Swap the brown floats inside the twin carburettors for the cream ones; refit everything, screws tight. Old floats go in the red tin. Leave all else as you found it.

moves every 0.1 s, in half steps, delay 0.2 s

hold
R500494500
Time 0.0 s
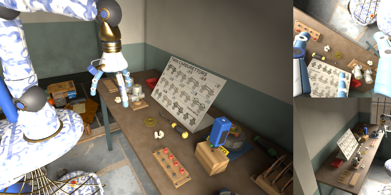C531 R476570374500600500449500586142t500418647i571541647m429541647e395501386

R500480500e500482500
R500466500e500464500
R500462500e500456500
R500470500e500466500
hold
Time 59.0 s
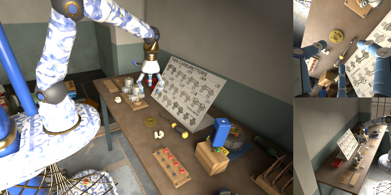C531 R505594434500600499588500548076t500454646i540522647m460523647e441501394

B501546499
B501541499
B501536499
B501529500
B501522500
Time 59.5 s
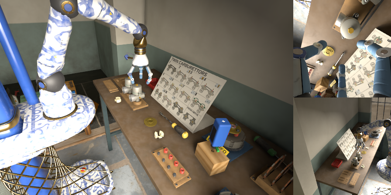C531 R493594456500600499588500548076t500454646i540522647m460523647e429501415

B501514500
B500507500
hold
hold
hold
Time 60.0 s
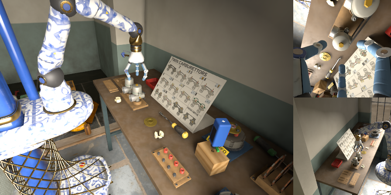C531 R489594464500600499588500548076t500454646i540522647m460523647e425501421

hold
hold
R501516498
R503534497500498500500
R501544498
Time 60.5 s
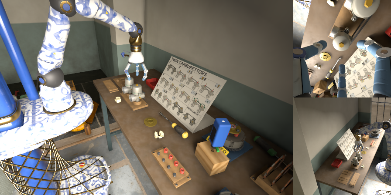C531 R489595463500600499588500548076t500454646i540522647m460523647e426501421

R501546498502500499500
R500548500
R500546500
R500538500
R502528499
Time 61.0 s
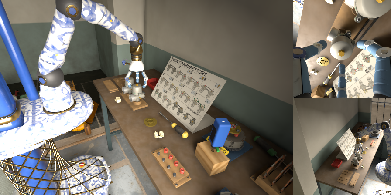C531 R489608463500600500587500548076t500454646i540522647m460523647e432504421

R500516500
hold
hold
hold
R499500498t500505500i495498500m505497500
R497500497t500511500i490495500m510495500
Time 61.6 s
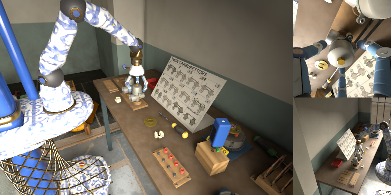C531 R489612463500600500587500548076t500454646i540522647m460523647e434506421

R497500497t500512500i489494500m511494500
Rt500504500i497498500m503498500
Rt500509498i488493497m512493497
Rt500520493i474485488m525485488
Rt500531486i462478477m537478477
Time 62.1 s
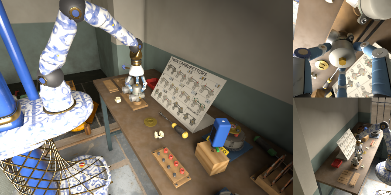C531 R488612463500600500587500548054t500465646i531518647m470517647e433505421

Rt500531485i462478476m538479476
Rt500529487i464480479m536481479
R500498500t500527488i465480480m535481480
R500496500
R500494500
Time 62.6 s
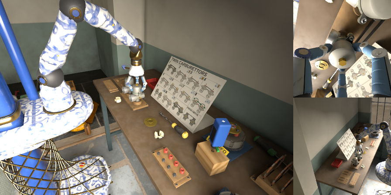C531 R488612463500600500587500548050t500468645i529517646m471516645e433505421

R500488500t500526489m534481481
R500484500
R500488500
hold
hold
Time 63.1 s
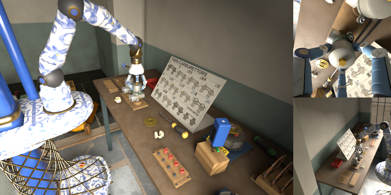C531 R489609463501600500587499548050t500468645i529517646m471516646e432504421

R499484498
R498466501
R498462501
R500468500
R500482500
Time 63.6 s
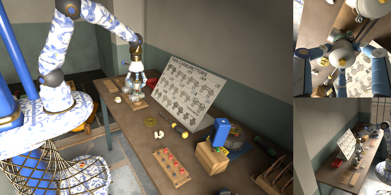C531 R488604463501600500588499548050t500468645i529517646m471516646e429503421

R500494500
hold
hold
R498478501500498500500
R497460505
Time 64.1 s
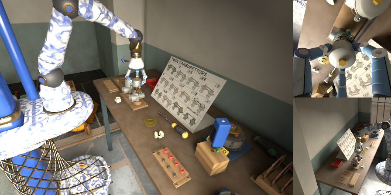C531 R489601463500600500587500548050t500468645i529517646m471516646e428502421

R490458530e489494505
R481466559500498500500
R472482585i466481481m534482481
R463498604
R462506610
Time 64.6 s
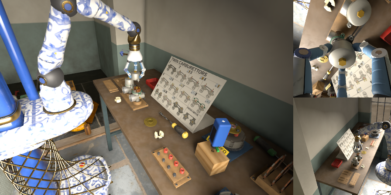C531 R484593474501600500587499550050t500468645i529517646m471516646e426501425

R462508610
R464512608502500499500
R467520607e533528551
R474540601
R481558595
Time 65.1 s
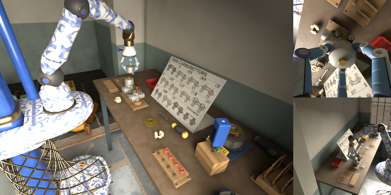C531 R474596504501600500587500550050t500468645i529517646m471516646e433507439

R487570589
R492576581
R495572564
R497564549
R498554530
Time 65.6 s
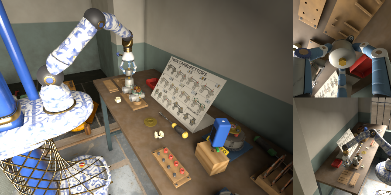C531 R470615527500600499587500550050t500468645i529517646m471516645e442520457

R500550516
R502546508e515524510
R501546502
R500542500
R500532500
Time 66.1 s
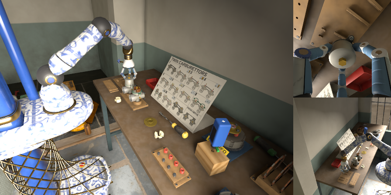C531 R470629532500600500587500550050t500468645i529517646m471516645e446529463

R500518500
hold
hold
Rt500520492i472485487m527487487
Rt500507498i490495497m510495497
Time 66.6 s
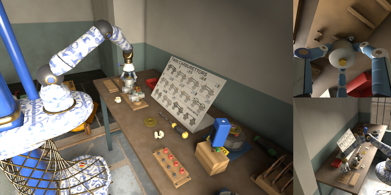C531 R470634532500600500587500550051t500467645i529517646m471517646e447530465

Rt500499500i500500501m499500500
Rt500499500i501500500m499500500
Rt500498500i501500500m499500500
Rt500498500i501501500m499501500
Rt500494500i504503500m495503500
Rt500490501i509506500m491506501
Ri508504500m492505501
hold
Ri502501500
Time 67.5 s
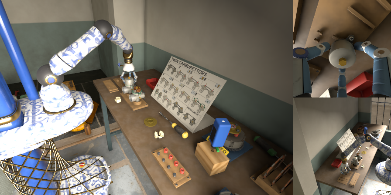C531 R470634532501600500587500550069t500457646i537522646m463521647e447530465

hold
R499496498
R499482498
R500464500
R500448500
R501436496
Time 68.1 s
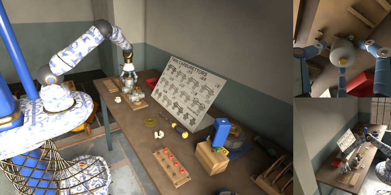C531 R470631532500600500587499550076t500455646i540523646m460523647e446528464

R501428487
R500422479500502500500
R503412466e480458458
R504404453e477454448
R506412432
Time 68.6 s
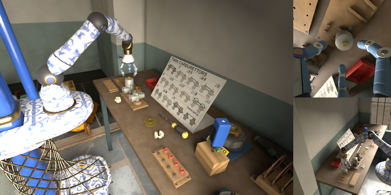C531 R470612528501600501587499549076t500455646i540523646m460523647e441518456

R507430413
R510462395499502502500
R511490389
R510514395
R508528410
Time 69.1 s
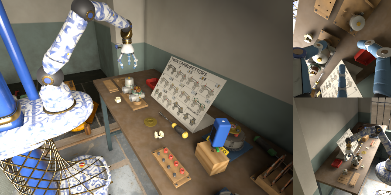C531 R473594506501600501587499549076t500455646i540523646m460523647e431505438

R508538438e498496471
R504544463498502501500
R503550482
R500548494
R502542499
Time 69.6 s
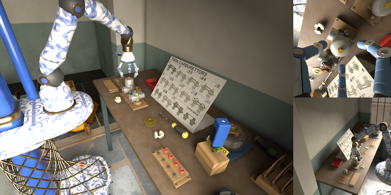C531 R474603489500600501588499548076t500455646i540523646m460523647e430504431

R500532500
R500518500
hold
hold
hold
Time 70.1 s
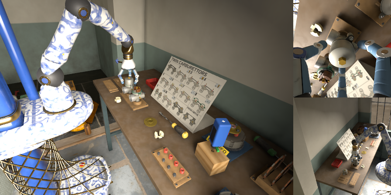C531 R475612488500600500588500548076t500455646i540523646m460523647e433506432

R498498501t500505500i495497500m505497500
R498496501500498500500t500511500i490494500m510494500
Rt500512500i490494500m511494500
Rt500504500i497498500m503498500
Rt500509498i488493497m513493496
Rt500522492i473485488m528484487
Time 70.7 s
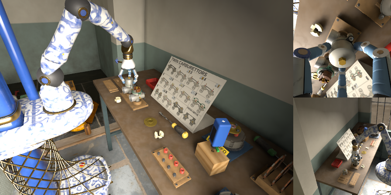C531 R474612488500600500587500549056t500465647i531518647m469518647e433505432

Rt500533485i461478476m540477475
Rt500531485i462479477m538478476
Rt500528487i465480480m535479479
Rt500525489i467482482m533480481
R500496500t500524490i468482483m532481483
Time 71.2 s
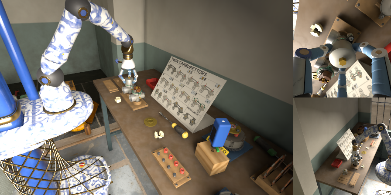C531 R474612488500600500587500549050t500468645i529517646m471517646e433506432

R500494500i469483484m531481483
R500488500t500523491m531482484
R500484500
hold
R499496498
